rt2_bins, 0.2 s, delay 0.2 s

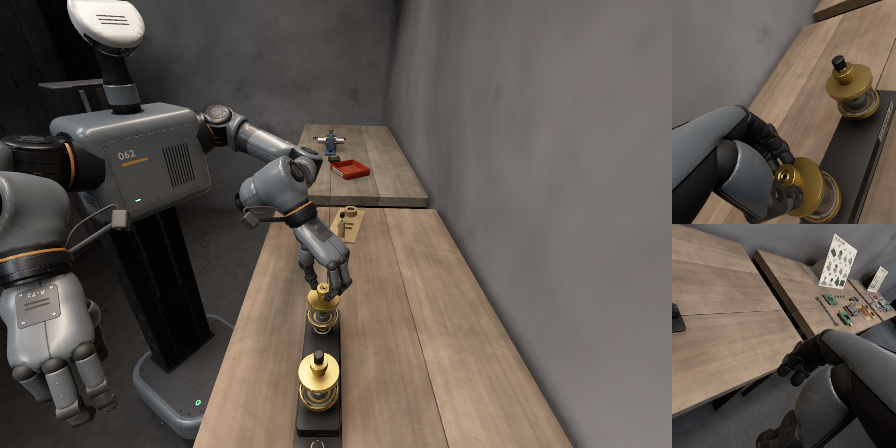R 531 -346 200, 0 0 -100, 90 -43 0, 62, tips 17 7 124, 27 86 125, 6 86 125, -13 40 67. L 636 -14 145, 0 0 -100, -100 1 0, 21, tips 18 -29 123, 25 -66 124, 6 -66 124, -13 -40 65. Base. Camera 890 -379 564, -45 72 -52, 84 54 2

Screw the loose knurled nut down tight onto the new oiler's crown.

0 128 128 128 128 128 128 89 128 128 128 128 128 128 128 128 128 128 128 128 128 128 128 129 128 49 241 128 125 127 128 130 128 128 130 128 128 128 127 128 128 128
